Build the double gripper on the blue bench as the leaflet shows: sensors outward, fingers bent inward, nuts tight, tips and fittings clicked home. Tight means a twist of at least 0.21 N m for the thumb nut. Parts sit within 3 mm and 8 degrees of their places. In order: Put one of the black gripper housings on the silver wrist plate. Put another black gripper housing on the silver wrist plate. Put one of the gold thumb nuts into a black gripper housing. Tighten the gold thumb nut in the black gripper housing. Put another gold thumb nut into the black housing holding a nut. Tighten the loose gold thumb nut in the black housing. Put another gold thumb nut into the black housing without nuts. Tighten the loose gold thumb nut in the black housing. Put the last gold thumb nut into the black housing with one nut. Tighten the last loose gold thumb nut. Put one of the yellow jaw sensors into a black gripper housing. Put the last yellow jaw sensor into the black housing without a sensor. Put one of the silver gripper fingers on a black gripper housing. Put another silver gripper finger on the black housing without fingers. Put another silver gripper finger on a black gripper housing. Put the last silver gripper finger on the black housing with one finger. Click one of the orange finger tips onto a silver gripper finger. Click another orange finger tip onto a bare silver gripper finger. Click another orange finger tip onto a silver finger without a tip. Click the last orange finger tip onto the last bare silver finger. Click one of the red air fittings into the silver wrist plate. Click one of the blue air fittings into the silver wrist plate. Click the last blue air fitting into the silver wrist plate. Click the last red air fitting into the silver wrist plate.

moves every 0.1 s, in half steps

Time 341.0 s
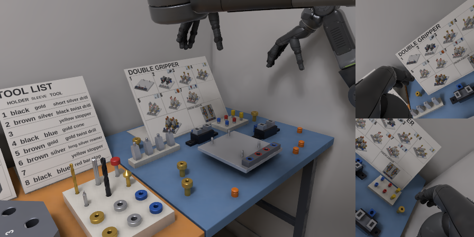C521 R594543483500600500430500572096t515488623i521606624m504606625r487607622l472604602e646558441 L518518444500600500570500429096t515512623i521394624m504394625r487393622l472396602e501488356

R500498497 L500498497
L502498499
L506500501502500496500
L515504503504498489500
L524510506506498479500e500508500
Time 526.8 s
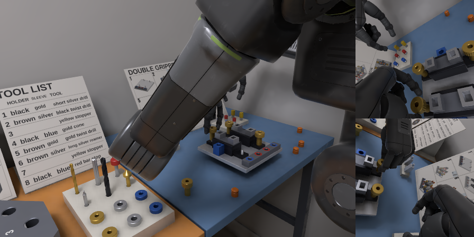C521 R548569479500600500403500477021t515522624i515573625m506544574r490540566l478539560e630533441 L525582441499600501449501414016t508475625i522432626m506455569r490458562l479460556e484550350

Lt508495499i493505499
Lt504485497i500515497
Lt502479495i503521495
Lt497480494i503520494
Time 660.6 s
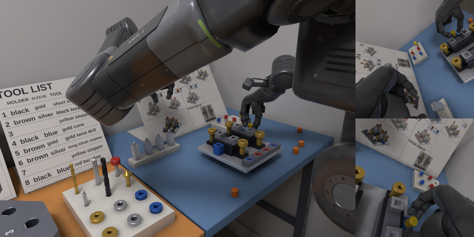C521 R557584448498600503466497594024t515527624i524566626m506566625r490540566l479539560e643558413 L486557446500600500427500432021t515478624i515428625m506457574r490460566l479461559e468528358

R500436510e486486527
R501428523e482480538
R499436558502498499500
R494452590502494499500
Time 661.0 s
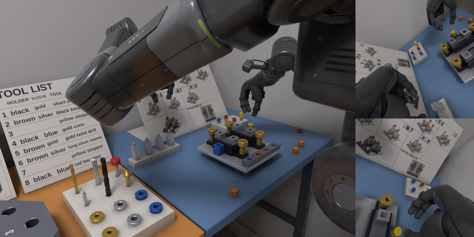C521 R557571453498600503465496594025t515527624i524567626m506567625r490540566l479539560e639555419 L486557446500600500427500432021t515478624i515428625m506457574r490460566l479461559e468528358

R490474620500490500500
R485492632498486501500
R486506636500480500500
R493516633500474500500
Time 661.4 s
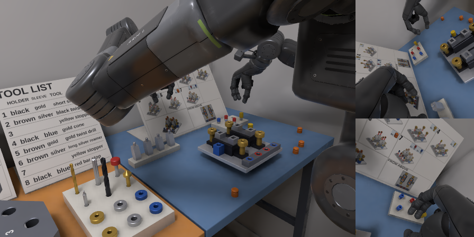C521 R554569478498600502457497590025t515527624i524567626m506567625r490540566l479539560e636547429 L486557446500600500427500432021t515478624i515428625m506457574r490460566l479461559e468528358

R511530616500464500500
R528542599500454500500
R546556574500442497500
R555564561500436497500
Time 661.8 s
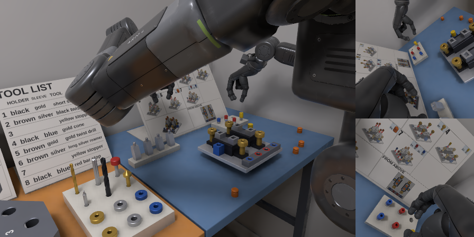C521 R556575496499600500437499577025t515527624i524567626m506567625r490540566l479539560e638540435 L486557446500600500427500432021t515478624i515428625m506457574r490460566l479461559e467528358

R544562549502444499500
R526552541501460502500
R509538524501478502500
R504528507
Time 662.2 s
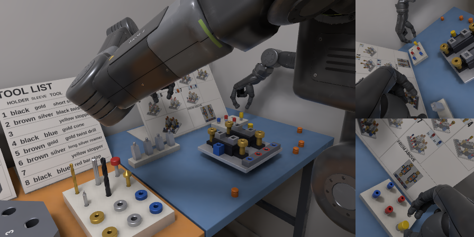C521 R564587506500600500414500551025t515527624i524567626m506567625r490540566l479539560e637537438 L486557446500600500427500432021t515478624i515428625m506457574r490460566l479461559e467528358

hold
R502504496
hold
hold
